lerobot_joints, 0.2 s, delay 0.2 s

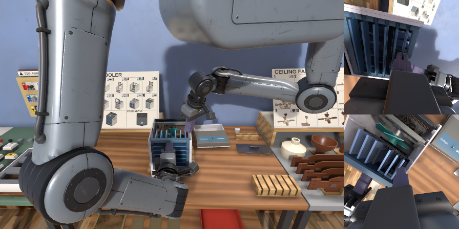R joints -2 16 -43 112 -45 -84 70, 306 -24 205, 25 9 -96, 36 -93 0, 0. L joints -21 21 -56 78 45 37 112, 271 73 165, 92 -40 1, -1 1 100, 3. Torso joints 681. Base. Camera -308 277 608, 84 -32 -44, -37 -93 -3
{"right_j1.pos": -1.7, "right_j2.pos": 16.5, "right_j3.pos": -42.5, "right_j4.pos": 112.1, "right_j5.pos": -45.3, "right_j6.pos": -83.6, "right_j7.pos": 69.7, "right_grip.pos": 0, "left_j1.pos": -21.4, "left_j2.pos": 20.6, "left_j3.pos": -56.3, "left_j4.pos": 77.6, "left_j5.pos": 45.2, "left_j6.pos": 36.7, "left_j7.pos": 112.3, "left_grip.pos": 3, "t1.pos": 681.4, "forward.pos": 0.0, "left.pos": 0.0, "turn_left.pos": 0.0}

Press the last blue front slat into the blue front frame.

{"right_j1.pos": -1.1, "right_j2.pos": 17.4, "right_j3.pos": -43.9, "right_j4.pos": 111.4, "right_j5.pos": -44.6, "right_j6.pos": -82.5, "right_j7.pos": 70.6, "right_grip.pos": 0, "left_j1.pos": -22.3, "left_j2.pos": 21.3, "left_j3.pos": -56.0, "left_j4.pos": 78.2, "left_j5.pos": 45.0, "left_j6.pos": 37.2, "left_j7.pos": 112.3, "left_grip.pos": 0, "t1.pos": 680.4, "forward.pos": 0.3, "left.pos": -0.1, "turn_left.pos": 0.0}
